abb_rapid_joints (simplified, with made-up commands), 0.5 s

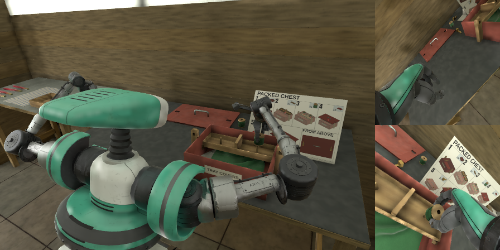R joints 111 57 -83 92 73 -72 36, 644 -271 951, -1 0 -100, 100 2 -1, 35, tips 15 20 124, 24 70 125, 6 72 125, -10 42 56, -22 42 51. L joints 135 100 -79 121 102 -90 10, 401 380 1052, 0 0 -100, -97 26 0, 8, tips 15 -30 124, 15 -63 126, 6 -43 74, -10 -40 66, -22 -40 59. Torso joints 146. Base. Camera -276 -453 1499, 76 46 -47, 49 -87 -6
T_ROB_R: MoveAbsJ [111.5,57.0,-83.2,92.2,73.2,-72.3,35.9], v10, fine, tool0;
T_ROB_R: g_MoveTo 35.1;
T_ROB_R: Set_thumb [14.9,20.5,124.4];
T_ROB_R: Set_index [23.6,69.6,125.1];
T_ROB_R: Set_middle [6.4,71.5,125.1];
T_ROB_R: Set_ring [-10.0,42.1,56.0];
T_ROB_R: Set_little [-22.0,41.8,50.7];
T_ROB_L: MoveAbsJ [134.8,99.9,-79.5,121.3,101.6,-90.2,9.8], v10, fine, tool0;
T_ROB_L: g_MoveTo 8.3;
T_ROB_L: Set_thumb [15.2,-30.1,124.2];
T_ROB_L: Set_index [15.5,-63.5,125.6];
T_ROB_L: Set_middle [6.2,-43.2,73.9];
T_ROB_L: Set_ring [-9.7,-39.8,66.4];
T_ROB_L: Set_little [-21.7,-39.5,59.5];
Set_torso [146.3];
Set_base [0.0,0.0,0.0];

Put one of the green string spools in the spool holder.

T_ROB_R: MoveAbsJ [108.9,56.8,-84.2,93.5,70.7,-70.7,37.8], v60, fine, tool0;
T_ROB_R: g_MoveTo 20.0;
T_ROB_R: Set_thumb [14.9,39.5,119.4];
T_ROB_R: Set_index [22.5,61.4,123.1];
T_ROB_R: Set_middle [6.2,63.1,122.7];
T_ROB_R: Set_ring [-10.1,42.2,55.8];
T_ROB_R: Set_little [-21.4,41.2,51.1];
T_ROB_L: g_MoveTo 8.0;
T_ROB_L: Set_thumb [15.2,-30.8,124.1];
T_ROB_L: Set_index [15.4,-63.4,125.6];
T_ROB_L: Set_middle [6.0,-43.4,73.2];
T_ROB_L: Set_ring [-9.8,-40.3,66.0];
T_ROB_L: Set_little [-21.6,-39.5,59.5];
Set_base [0.0,0.2,0.0];
